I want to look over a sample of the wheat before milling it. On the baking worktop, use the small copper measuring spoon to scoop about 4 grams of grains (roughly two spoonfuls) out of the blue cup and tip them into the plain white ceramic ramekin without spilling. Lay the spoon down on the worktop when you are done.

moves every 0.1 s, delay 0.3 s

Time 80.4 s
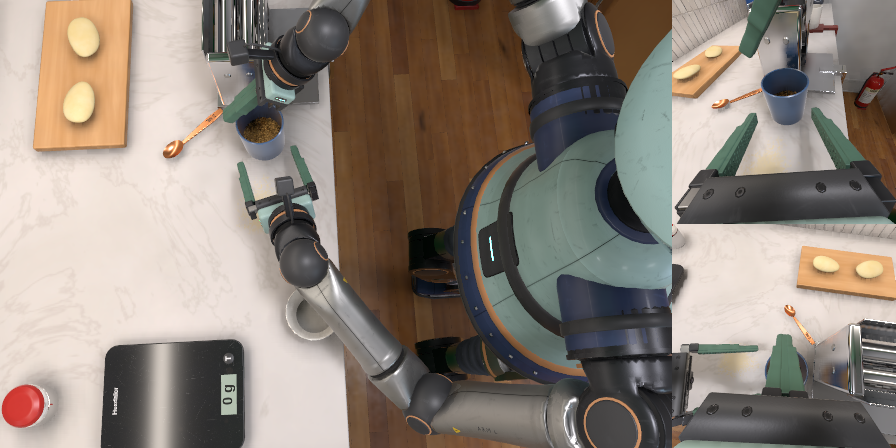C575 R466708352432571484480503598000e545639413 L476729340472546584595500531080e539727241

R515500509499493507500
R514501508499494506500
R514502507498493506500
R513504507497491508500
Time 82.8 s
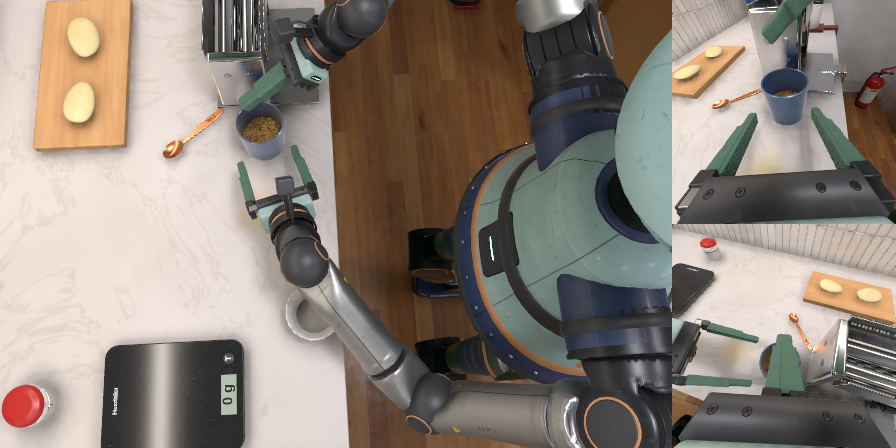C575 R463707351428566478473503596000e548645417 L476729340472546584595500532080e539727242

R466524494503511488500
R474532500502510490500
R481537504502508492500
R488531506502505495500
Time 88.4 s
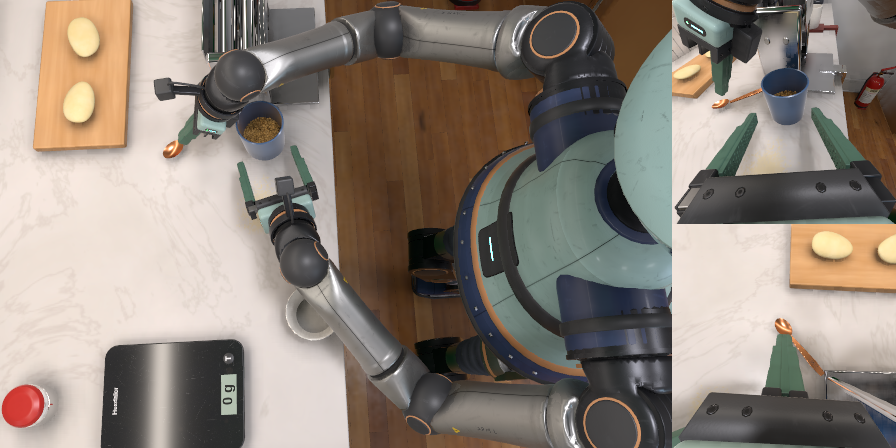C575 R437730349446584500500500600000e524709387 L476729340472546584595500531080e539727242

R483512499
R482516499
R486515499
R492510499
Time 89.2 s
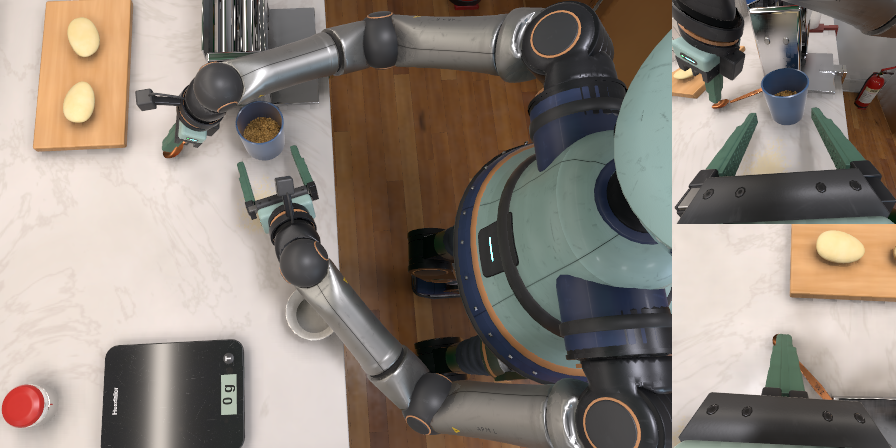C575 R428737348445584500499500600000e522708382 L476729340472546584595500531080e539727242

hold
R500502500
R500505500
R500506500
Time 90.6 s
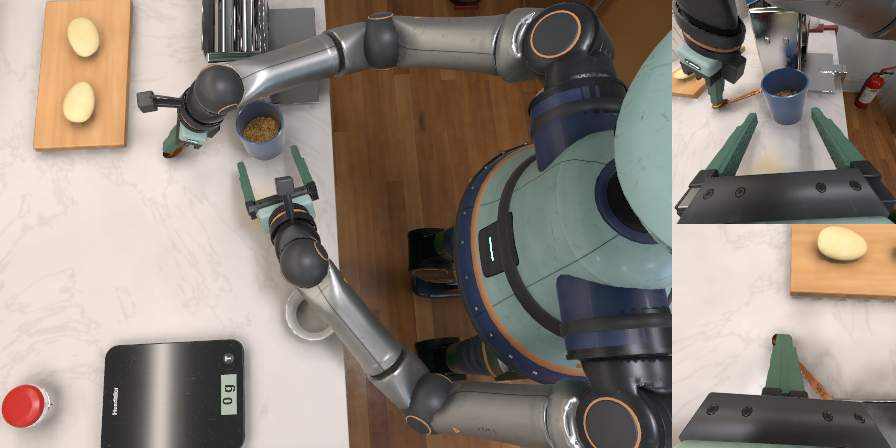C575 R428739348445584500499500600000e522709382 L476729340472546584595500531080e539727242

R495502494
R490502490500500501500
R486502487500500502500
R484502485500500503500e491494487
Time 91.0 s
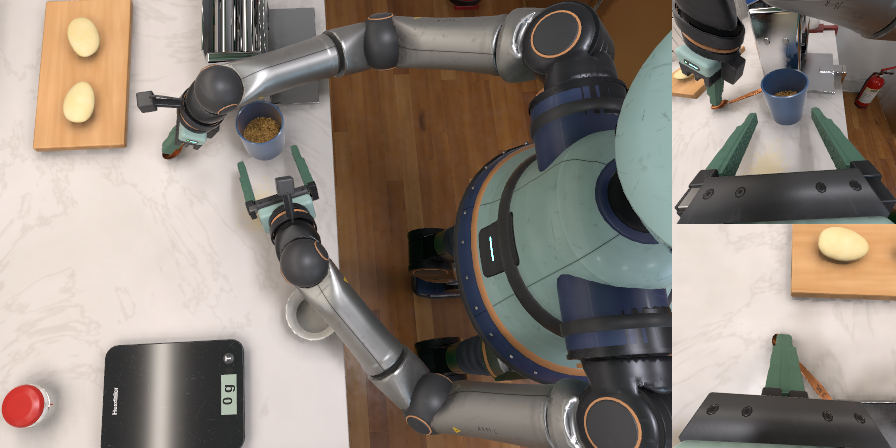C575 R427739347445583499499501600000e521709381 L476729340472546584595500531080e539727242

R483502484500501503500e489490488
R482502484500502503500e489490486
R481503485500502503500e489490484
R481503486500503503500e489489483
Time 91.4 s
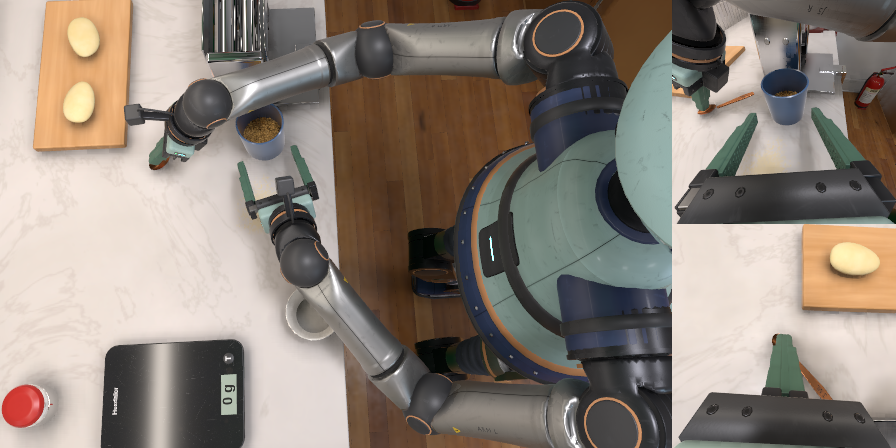C575 R421739341442581500500500600000e517706375 L476729340472546584595500531080e539727242

R481503487500505502500e489486481
R481504488500505502500e488484480
R483504489500504502500e490485480
R487504492500503502500e492488484
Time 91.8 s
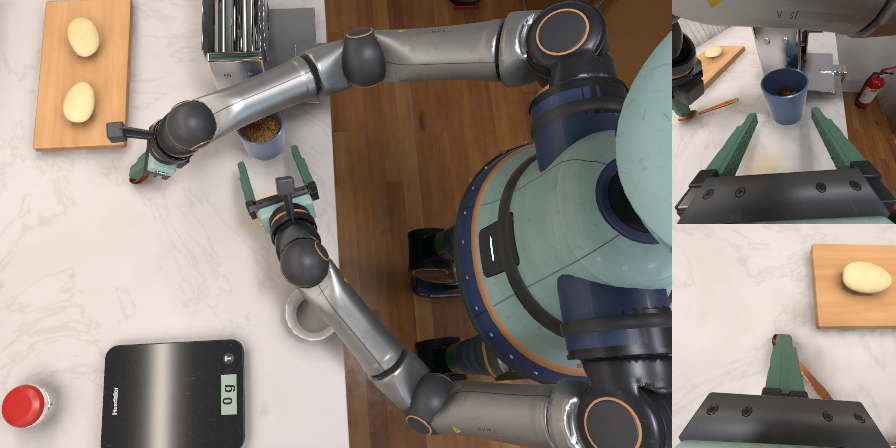C575 R412738334438578503506500600000e512700368 L476729340472546584595500531080e539727242

R491503495500502501500e495491489
R495499498
R498493499500500500530
R502485502501497499500
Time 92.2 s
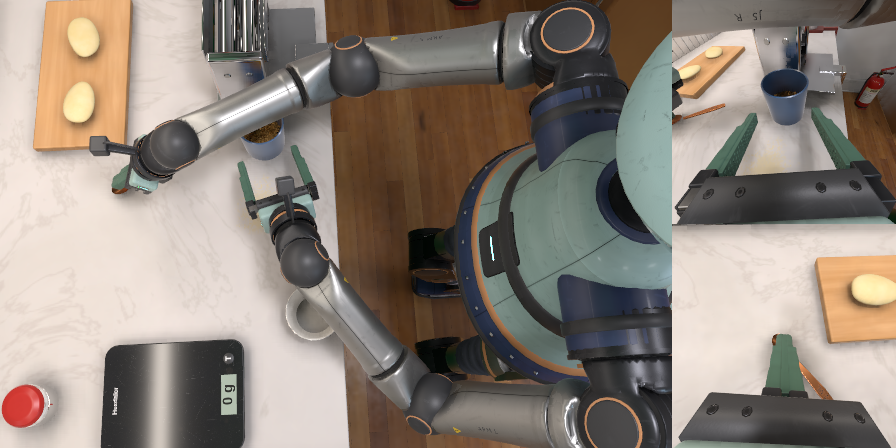C575 R407738332436577506509500600000e509695361 L476729340472546584595500531080e539727242

R506479505501494498500
R509479507501490496500
R510482507501486495500
R512484508501485495500
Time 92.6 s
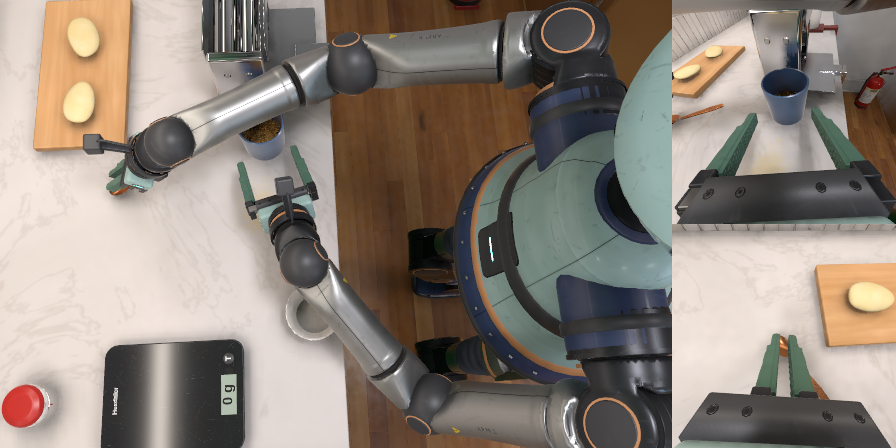C575 R408733332437578504505499600021e509692364 L476729340472546584595500531080e539727241

R514485510501485494500
R515487511501485494500
R515490510501485494500
R515493510501485494500
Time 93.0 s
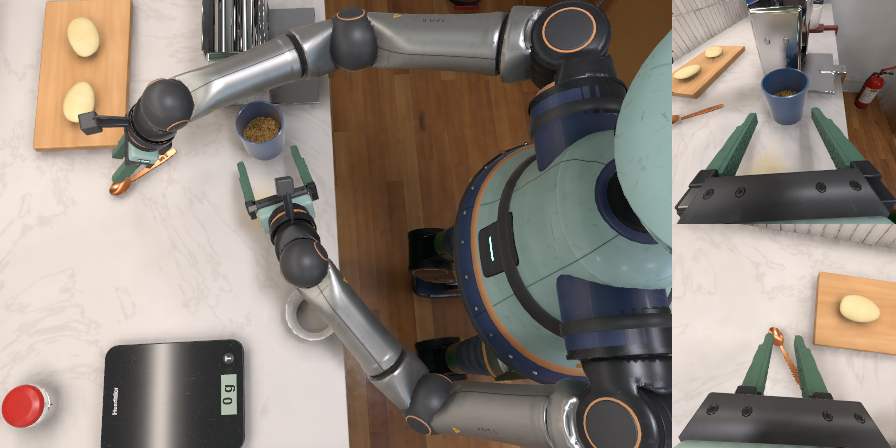C575 R414725337446584492481497598030e510690372 L476729340472546584595500531080e539727241

R514496510501485494500
R512501510501485494500
R511505507501485494500
R508509505502486495500
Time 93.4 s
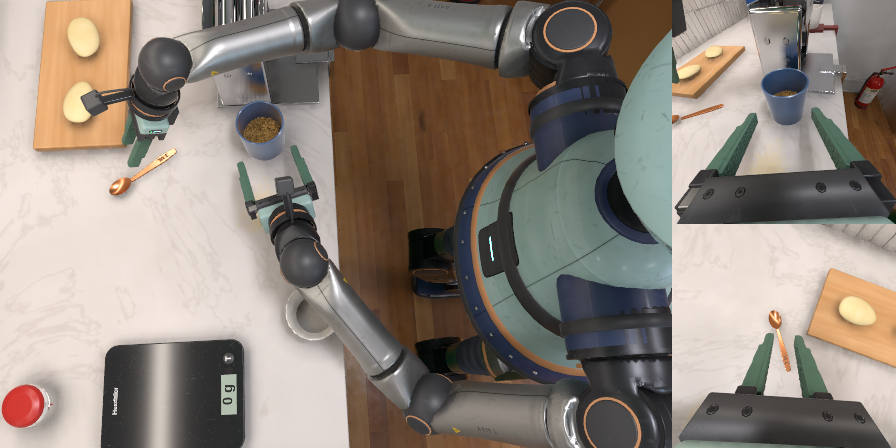C575 R421723342457588483460498591030e511687379 L476729340472546584595500531080e539727241

R506511503502486495500
R503511500501490496500
R501508500500494498500
R501505500500497499500
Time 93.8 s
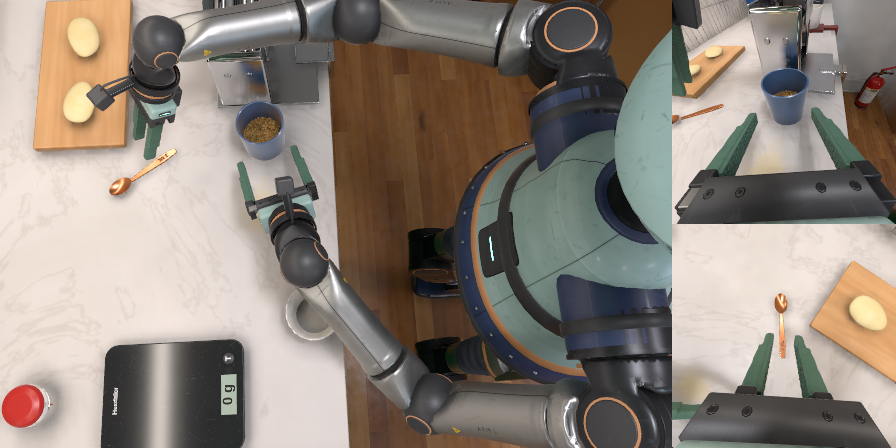C575 R424726344467592478443499582030e510686378 L476729340472546584595500531080e539727241

hold
hold
hold
R500504500501500500496 L499503507e495497501
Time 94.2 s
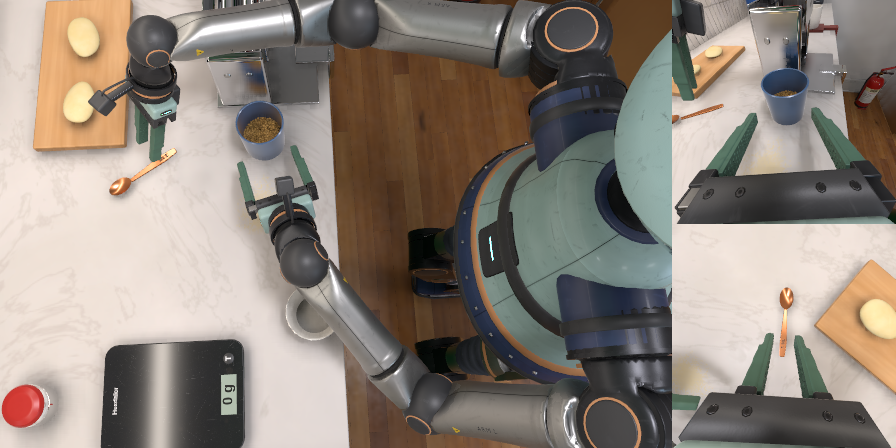C575 R424729344471593476438501579030e510686377 L476729340472546584595500531080e539727242

R500508500 L498507516e491493502
R500514500 L496511525e487488507
R499517500 L493514530e485484512
R499518500499499500500 L492516531e486484517
R500517499 L492515529e489485519
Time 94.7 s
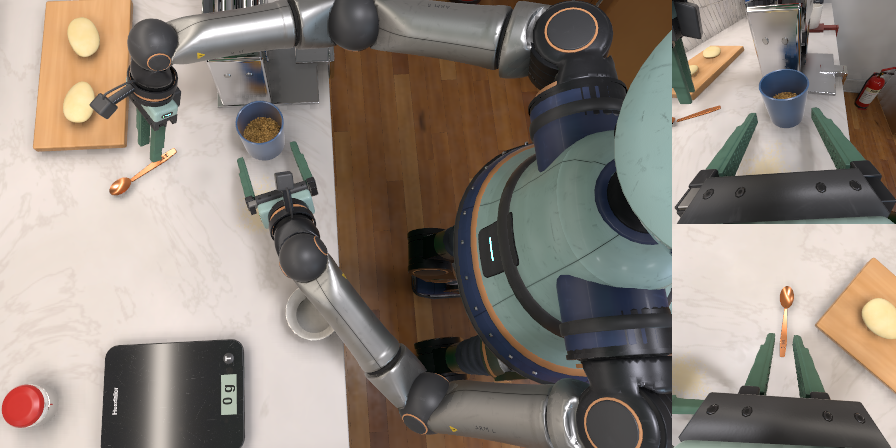C575 R424732344471593477438500579026e510687376 L475732347472546584595500531080e535724243

R500513499 L493511522e492488516
R500507500 L495507513e495491510
R500504501 L498504505e497495504
hold
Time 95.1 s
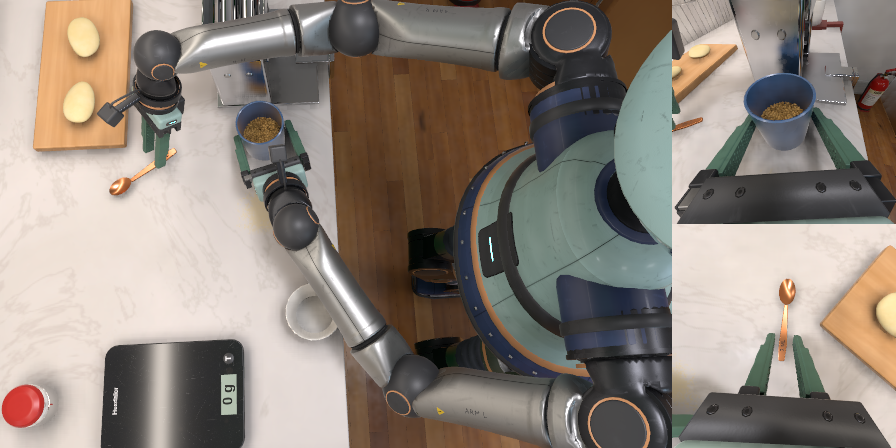C575 R424739343471593476437501578026e510690375 L471738359472546584595500531080e530718251

R500500500
L500500500
hold
hold
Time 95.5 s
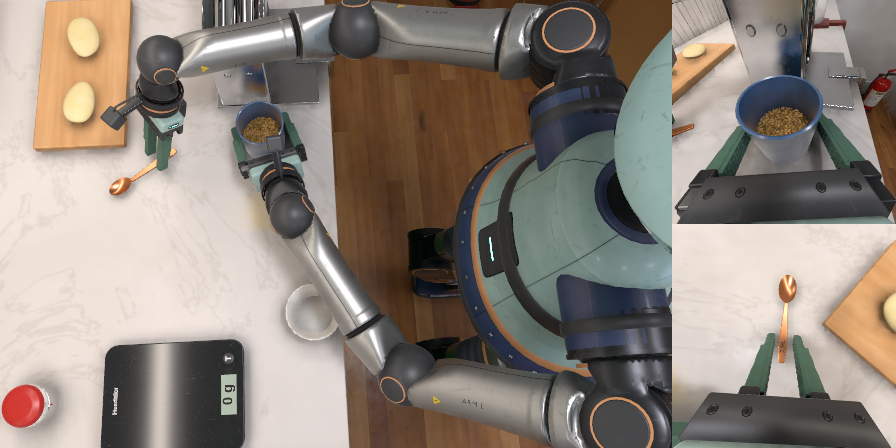C575 R424740343471593476437501578026e510690375 L471739360472546584595500531080e529716252

R500501500
R500504500
R500506500
R500506500
R500506500
R500500500
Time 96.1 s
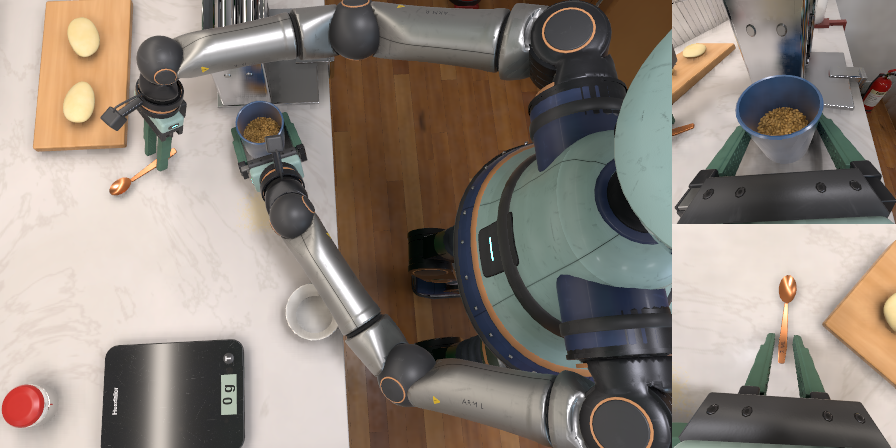C575 R424741343471593476437501578026e510691375 L471739360472546584595500531080e529716252

hold
hold
hold
hold
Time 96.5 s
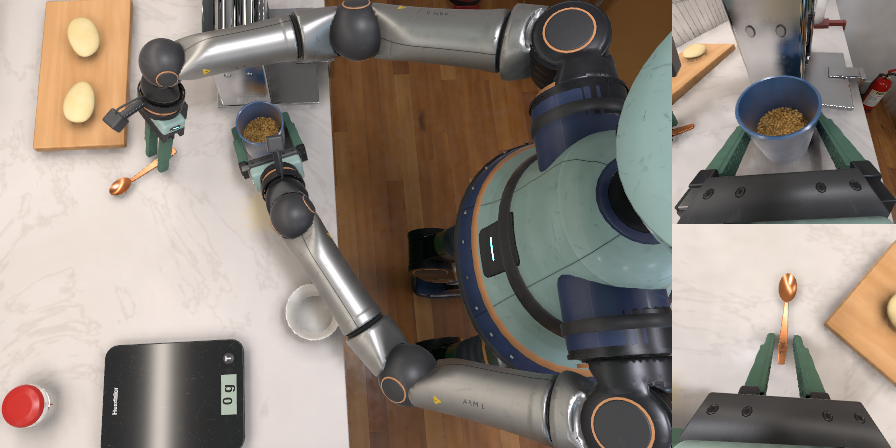C575 R424741343471593476437501578026e511691375 L471739360472546584595500531080e529716252

hold
R500500500500500500474 L500500500500500500460
L500500500500500500460
R500501500 L500500500500500500460
L500500500500500500460
L500500500500500500490
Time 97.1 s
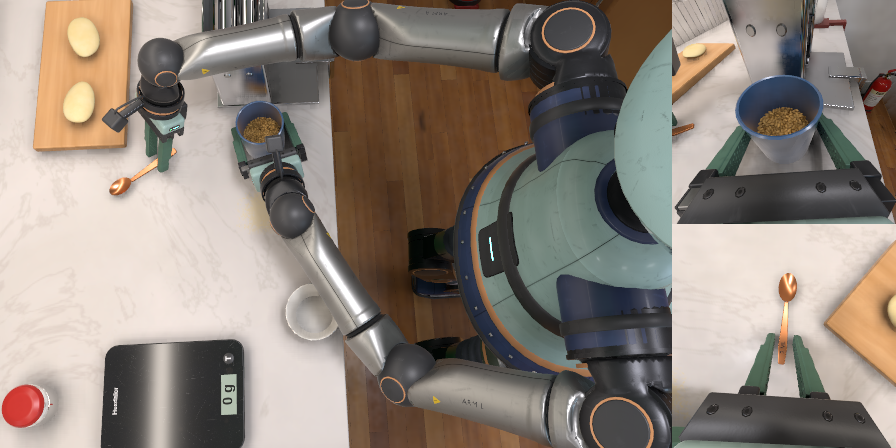C575 R424741343471593476437501578020e511691375 L471739360472546584595500531074e529716252

L500500500500500500490
L500500500500500500490
hold
hold
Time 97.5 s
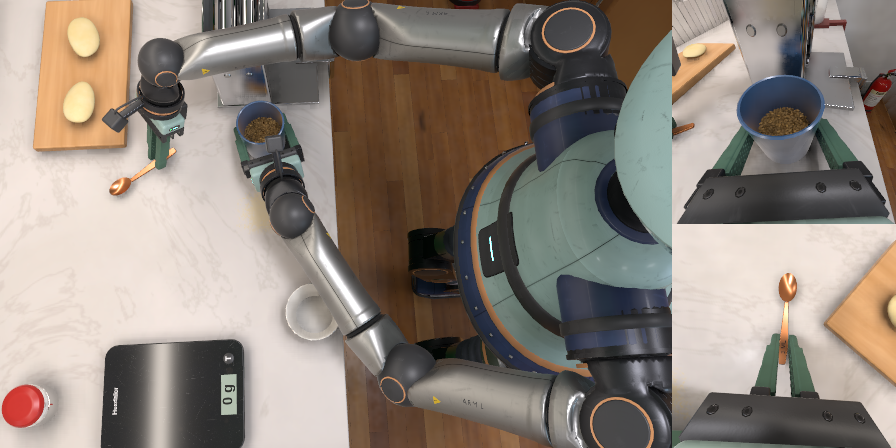C575 R424741343471593476437501578012e511691375 L471739360472546584595500531070e529716252

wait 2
R505495500 L501496495
R510489499 L502491488500500501500
R518478496 L503483477499501504500
R526470493501501499500 L503479467498502506500
R532468490501502498500 L500480459497502508500
R534470486501503497500 L498482456497502510500
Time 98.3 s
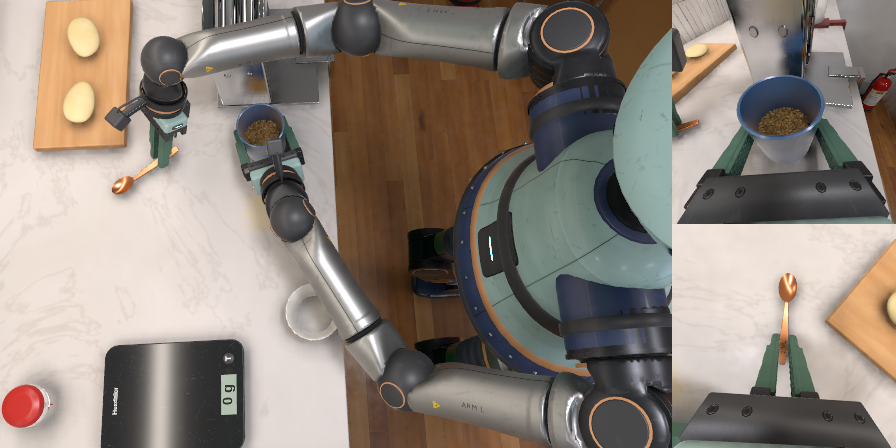C575 R428737343471593476438500578012e513692380 L472736355471546584595503531070e529717246

R536472484501504497500 L497485454497503510500
R536473482501504497500 L496487454497503509500
R536476480501504497500 L495488454497502509500
R536478477501504497500 L495489453497502509500
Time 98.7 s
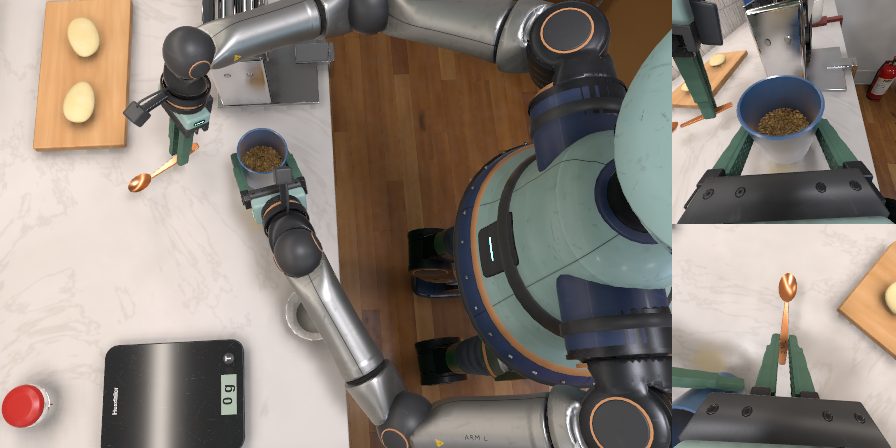C575 R441725338472594479441500581012e516690388 L472729339468546583595515528070e529717228

R537479475501504497500 L495490452497502509500
R536480473501504497500 L495492453498502509500
R536483472502504497500e492482494 L495494453498502509500
R536485471502505497500e491472495 L495495453497502509500
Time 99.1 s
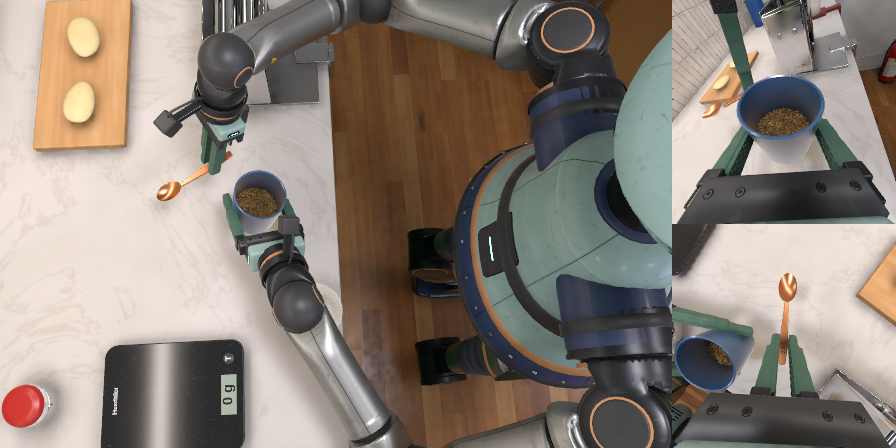C575 R457715329473595482447501585012e516688389 L470725318465545582593529524070e533714211

R536486470501505497500e491469493 L495497453496503509500
R535488469501504496500e490471487 L496499454496503510500
R534490468501504496500e489472480 L497503454496502512500
R535492466501505497500e490472478 L499508458496503513500
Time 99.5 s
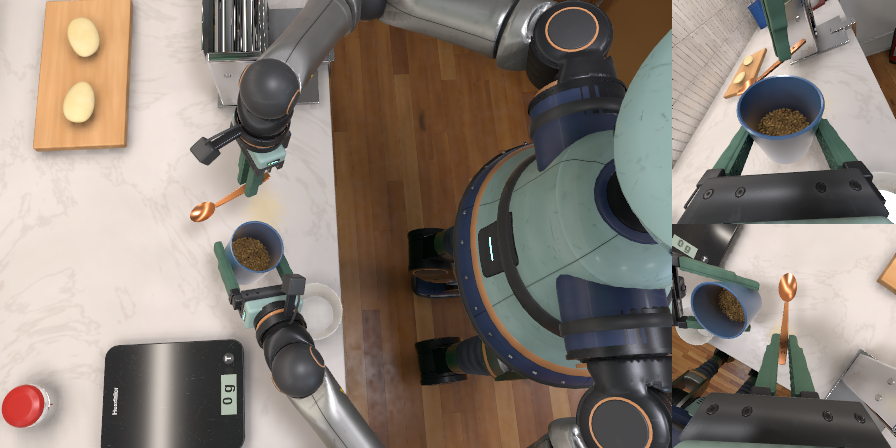C575 R472708317475596486453500588012e512678386 L468722297461544581588542520070e540710196

R534494465501506497500e490476471 L502512470495503513500
R532497465502506497500e490484466 L504516482495503513500
R530500464502506496500e492483464 L505515492496502510500
R527504462501506496500e494484461 L504511498498501506500
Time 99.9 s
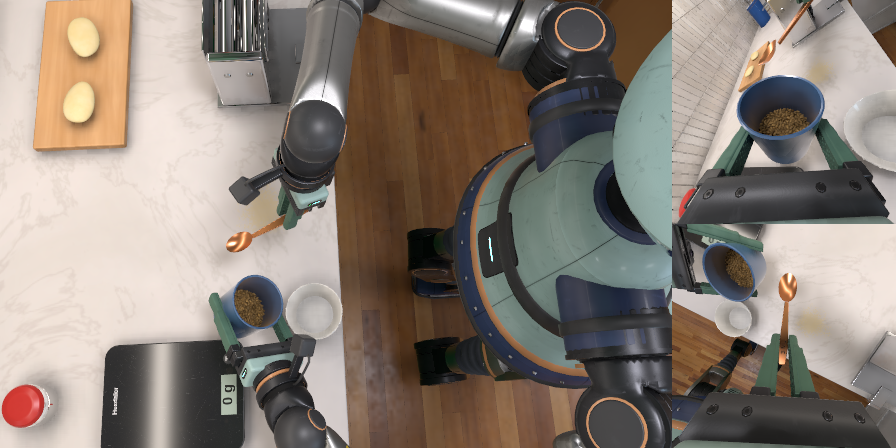C575 R489704301478597490461501592012e508667376 L468725277456541580579560512070e550709186

R522508462501507496500e496491460 L503504501499501503500
R517513465502507497500
R510513474501506497500 L500500500
R503509484500504498500
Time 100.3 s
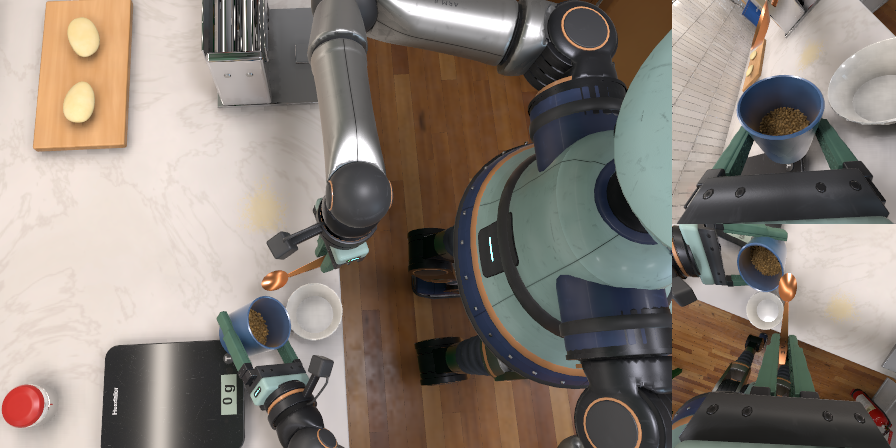C575 R500705287482598494469500595012e505661358 L469730275454539580572569508070e554710185

R501505493
hold
hold
hold
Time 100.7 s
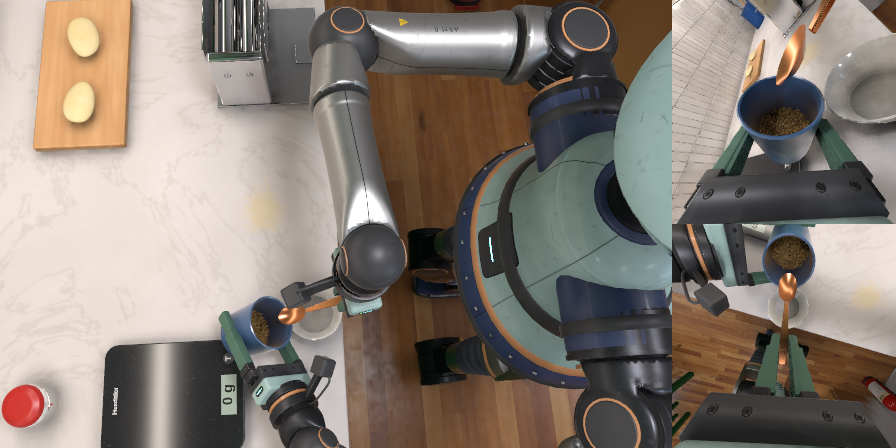C575 R504710277485599497476500597012e505662349 L469730275454539580572569508070e554710185

hold
R499497500501500496500
R499494499502500492500
R498490499503500487500
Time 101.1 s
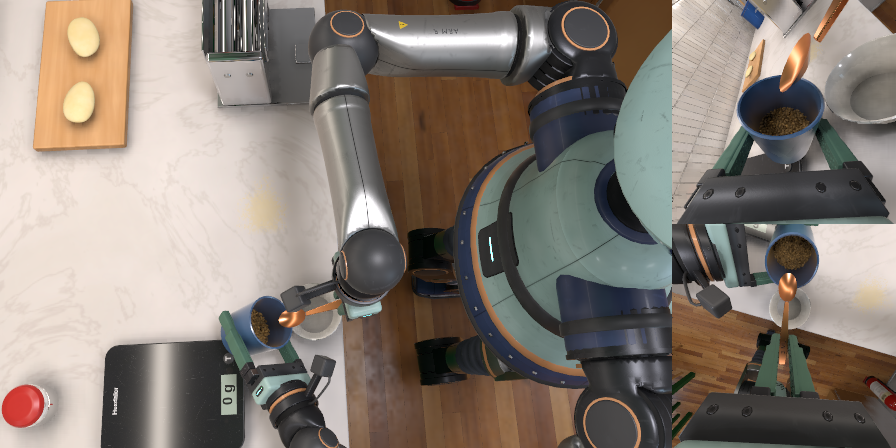C575 R504710277485599496476500597012e505662349 L469730275454539580572569508070e554710185

R497488499504500484500e502490488
R496487499504500483500e504482488
R494489498504500484500e504486484
R489499496503499487500e504492482
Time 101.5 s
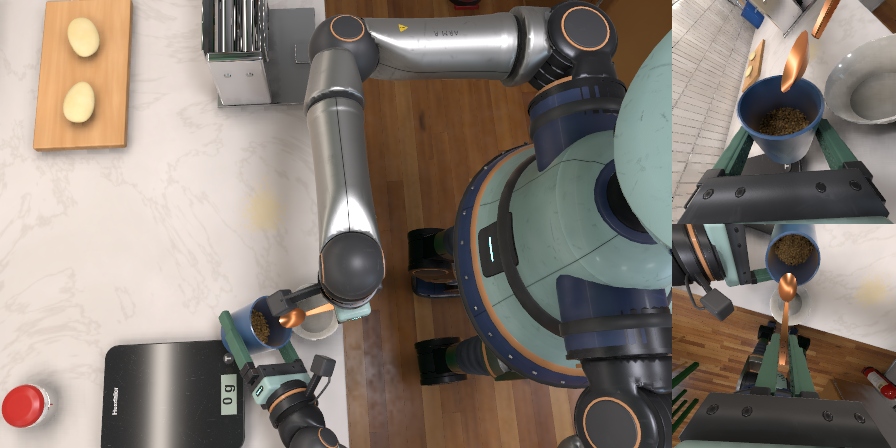C575 R503707277500600500476500597012e505661346 L469730275454539580572569508070e554710185

R483511495501500492500e503497484
R479519495
R479521495499500502500
R483520495498500507500
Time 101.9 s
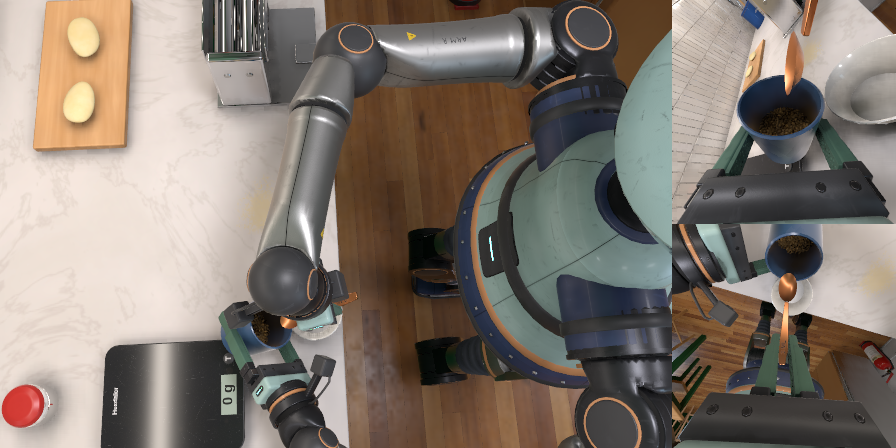C575 R499705276522597507476499597012e507656339 L469730275454539580572569508070e554710185

R486518496498500511500
R490512498497501513500
R494508499497501514500
R497504500497500514500
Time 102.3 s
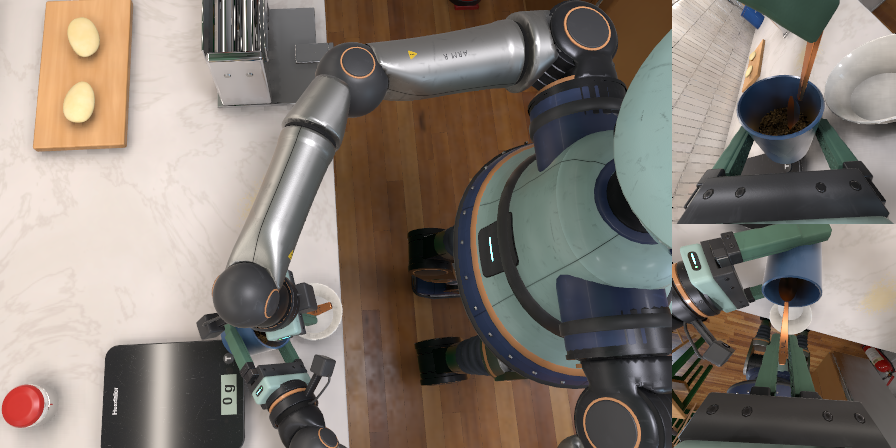C575 R491714273517598505476499597012e507659337 L469730275454539580572569508070e554710185

R498503500497500514500
R499504500497501514500
R501504501497501514500
R504505502497500513500
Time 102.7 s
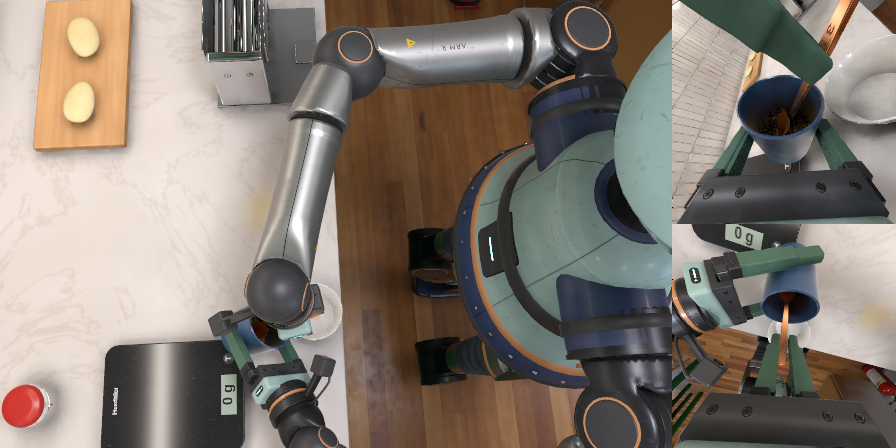C575 R488717273496600500476499597012e506657343 L469730275454539580572569508070e554710185

R507505502497500513500
R511502503497500511500
R514499503498500509500
R511499503499500506500
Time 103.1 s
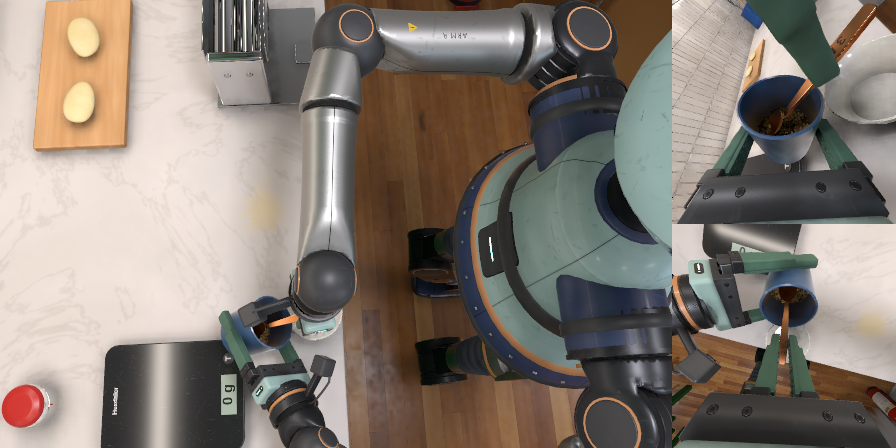C575 R490719273473596494477499597012e506654348 L469730275454539580572569508070e554710185

R507500502
hold
R501500501500501500500
hold
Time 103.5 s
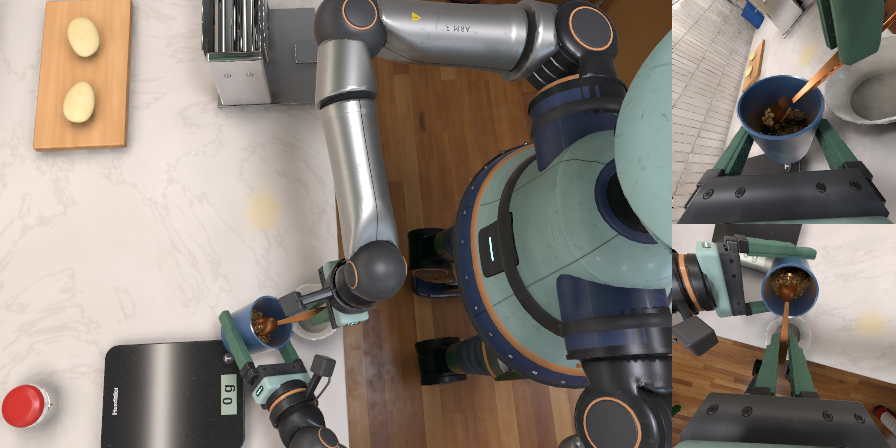C575 R494719274464593491476500597012e507652350 L469730275454539580572569508070e554710185

hold
hold
hold
hold
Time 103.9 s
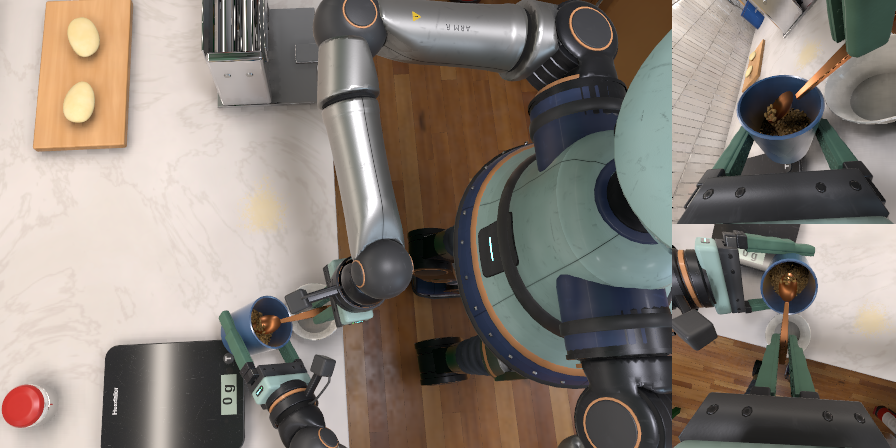C575 R495719275464593492477500597012e507652350 L469730276454539580572569508070e554710185

R500498500501499497500
R500496500502499493500
R500495499503500488500
R500493499503500484500
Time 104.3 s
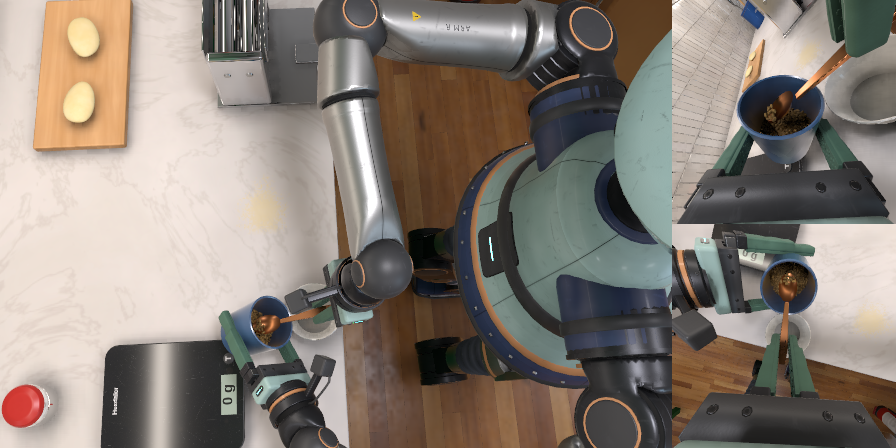C575 R494719275465593492477500597012e507652350 L469730275454539580572569508070e554710185

R500492500504500483500
R499492500504499483500
R499492500504499483500
R500491500503500483500
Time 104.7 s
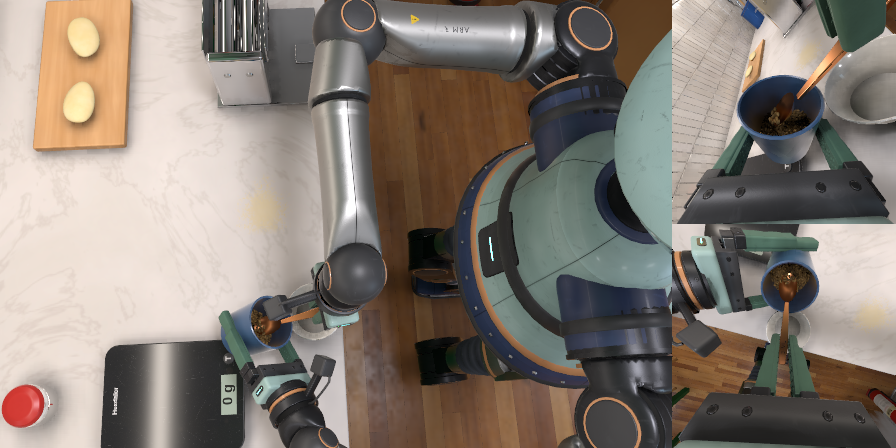C575 R494716275487599498477499597012e506654347 L469730275454539580572569508070e554710185

R500491500503500484500
R498493500503499485500
R493502498502499491500
R488511497501500499500
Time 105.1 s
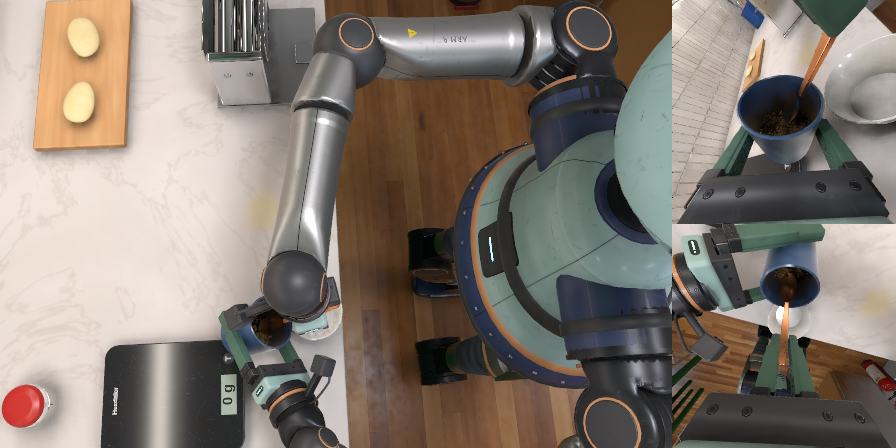C575 R494713275513599504477500597012e507657341 L469730276454539580572569508070e554710185

R487514497499501506500
R488513497497501511500
R491510498497500513500
R495506499497500514500
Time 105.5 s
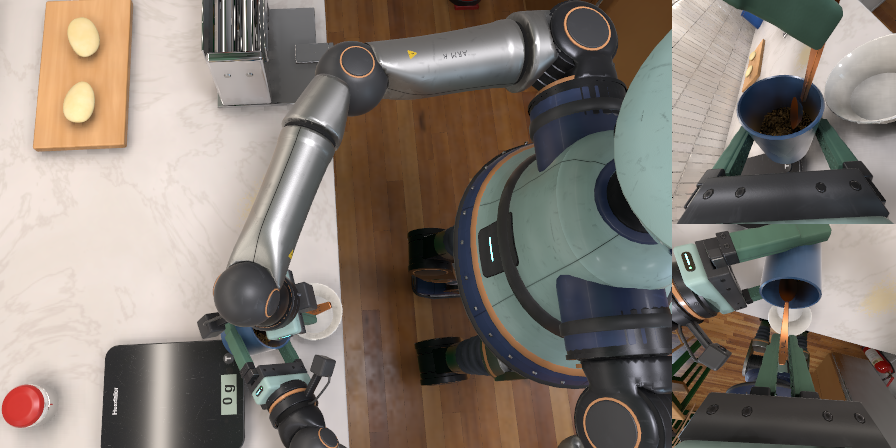C575 R490716274518598505476499597012e507660337 L469730275454539580572569508070e554710185

R497504499497501514500
R498503500497501513500
R500504501497500513500
R502503501497500513500
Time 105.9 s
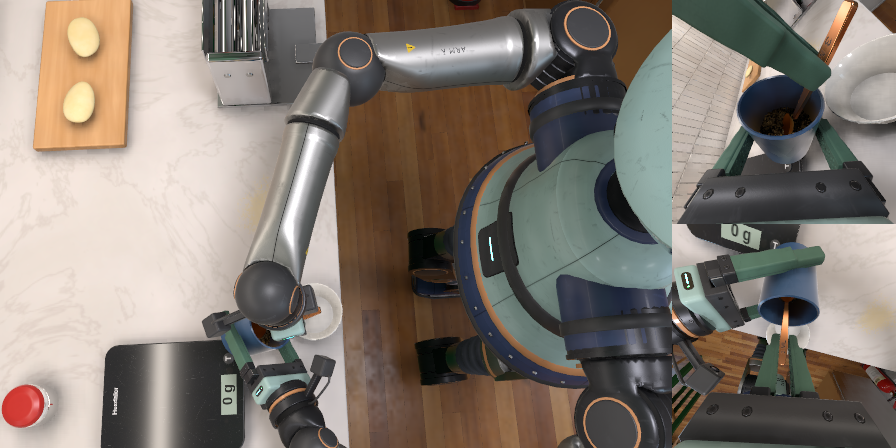C575 R487719273497600500476499597012e506658342 L469730275454539580572569508070e554710185

R506503502497501513500
R510502503497501513500
R513500503498500511500
R514499504499500508500
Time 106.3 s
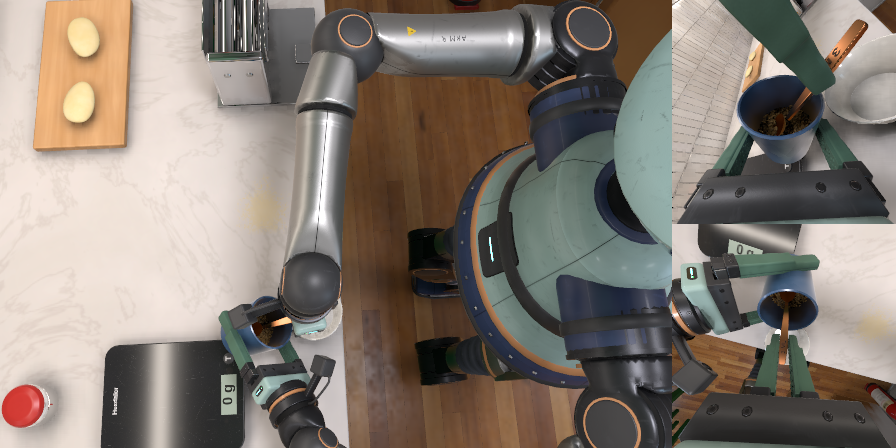C575 R488720273480598496476500597012e506655347 L469730276454539580572569508070e554710185

R510499503499500505500
R506500502499500503500
hold
R501500500
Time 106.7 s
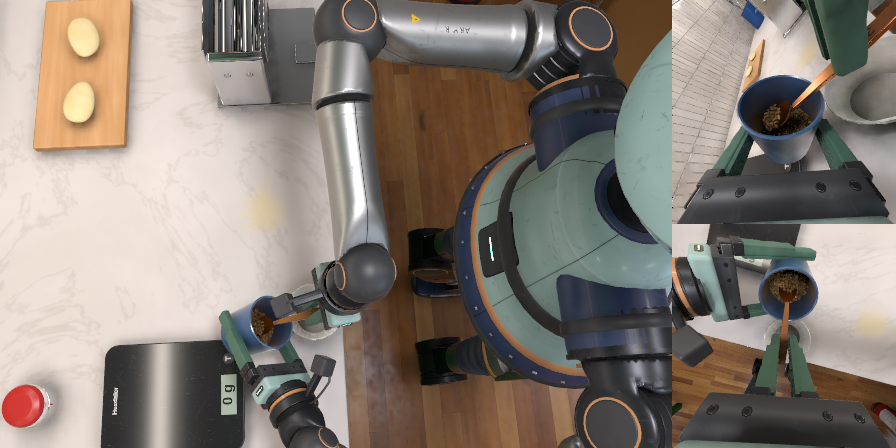C575 R493720275465594492477500597012e507652350 L469730275454539580572569508070e554710185

hold
hold
hold
hold
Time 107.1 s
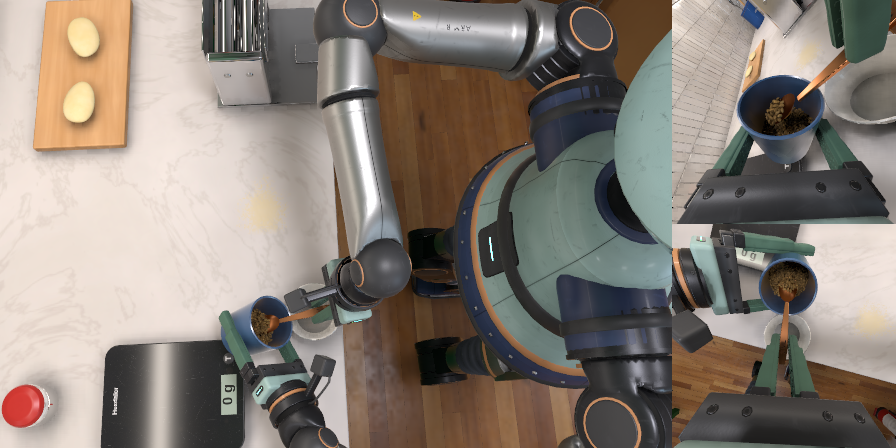C575 R494720275464593491477500597012e507652350 L469730275454539580572569508070e554710185

hold
R502500500
R504499501
R507499502
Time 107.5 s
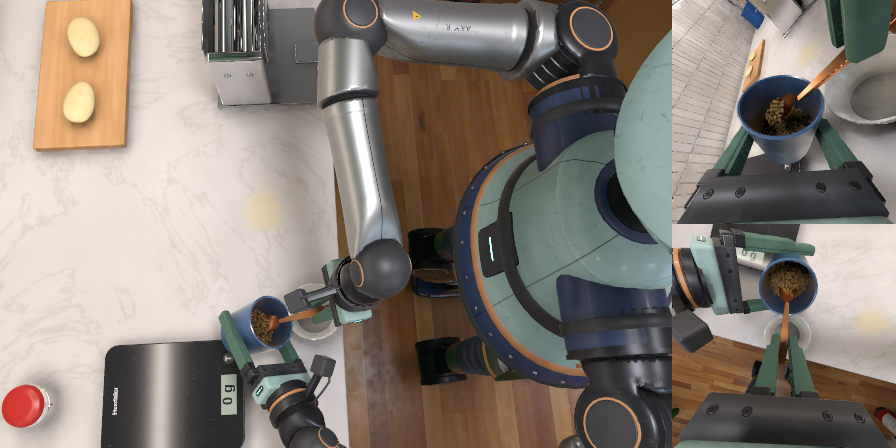C575 R494720275464593491477500597012e507652350 L469730275454539580572569508070e554710185

R510500503
R513500503
R515499504
R517499505
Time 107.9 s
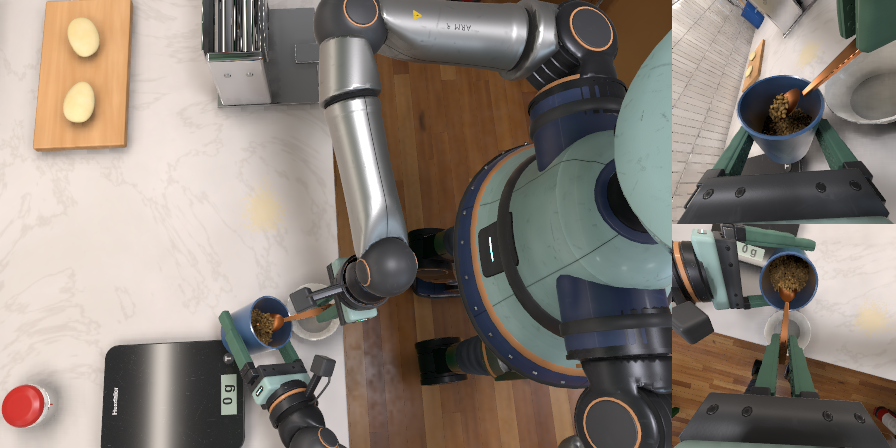C575 R497720276464593491477500597012e507651350 L469730275454539580572569508070e554710185

R517500505501500500500
R517500504
R517501504
R516504506
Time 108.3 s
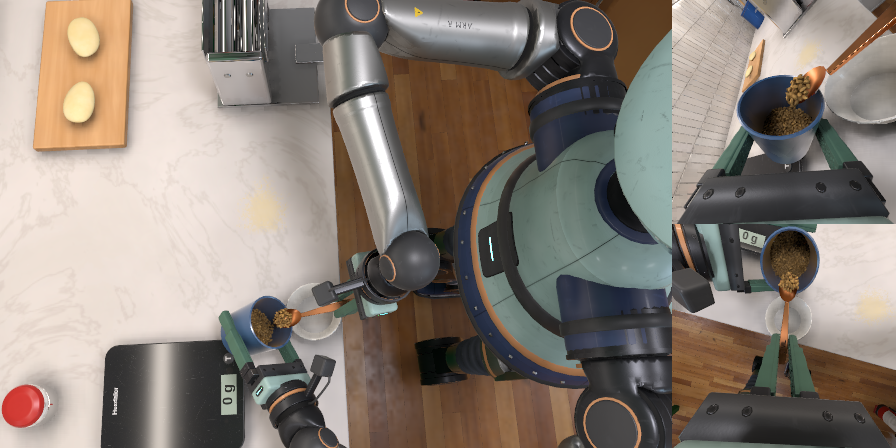C575 R504720278464593491477500597012e507650350 L469730276454539580572569508070e554710185

R513507507
R510511506
R508514505500500499500
R506511503500500496500
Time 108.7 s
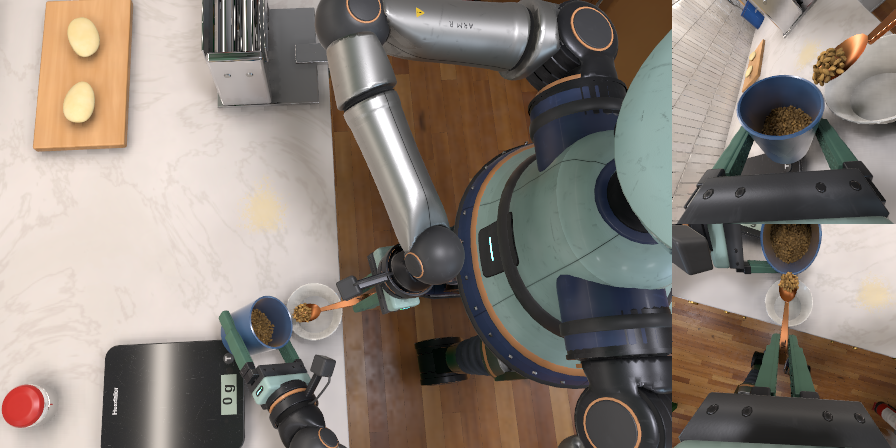C575 R510722280464593491476500597012e507650350 L469730276454539580572569508070e554710185

R504506502501500493500
R502500501501499490500e499503508
R500495500501499487500
R499493500502500485500
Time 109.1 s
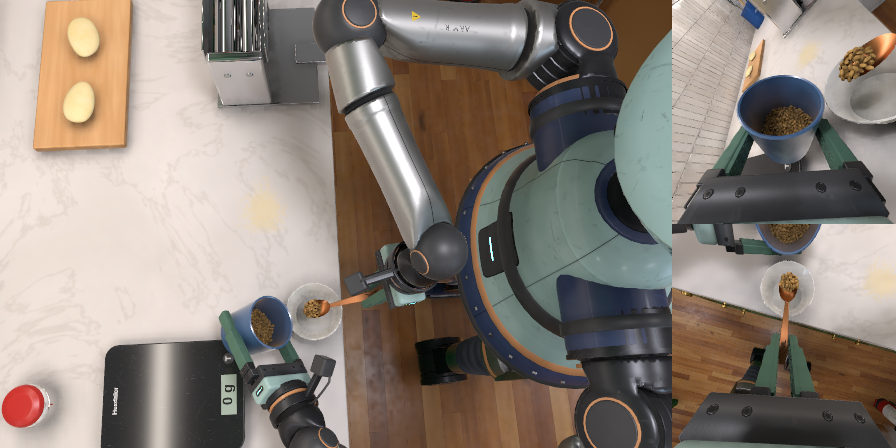C575 R513726281469595492476500597012e506653351 L469730276454539580572569508070e554710185

R499492500502500485500
R498492499502500485500
R498491499501500484500
R497492499501500484500
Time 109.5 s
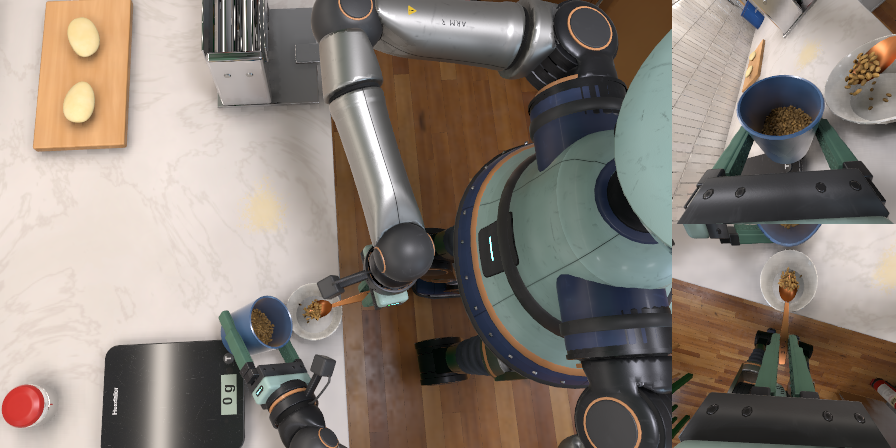C575 R513724282490599495476502597012e506655354 L469730275454539580572569508070e554710185

R496492499501499485500
R496493499502499484500
R495493499502500484500
R495494499502500485500
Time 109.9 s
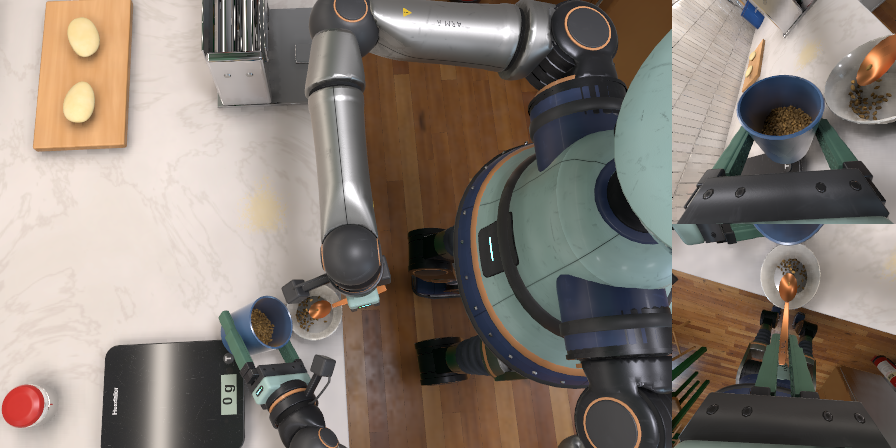C575 R512721281514599498477505597012e505659354 L469730276454539580572569508070e554710185

R494494499501500485500
R494495499501500485500
R493495499502500485500
R494496499502499488500
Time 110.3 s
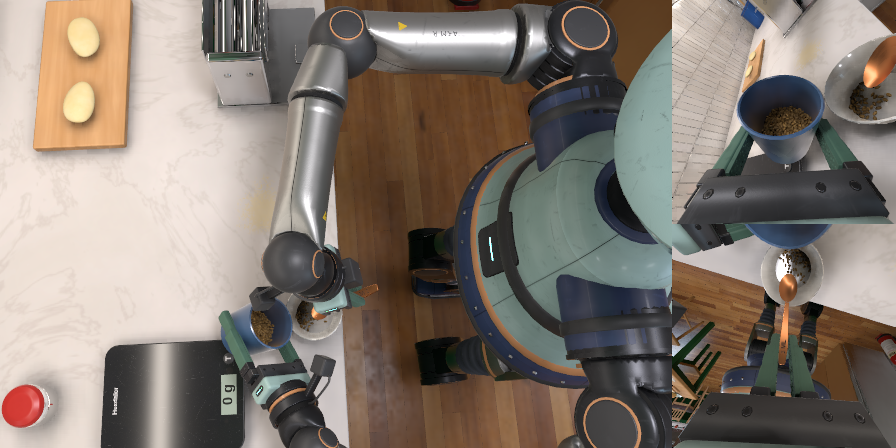C575 R509718281540592501479508598012e505664350 L469730275454539580572569508070e554710185

R496497499501499492500
R498499500500500496500
hold
hold
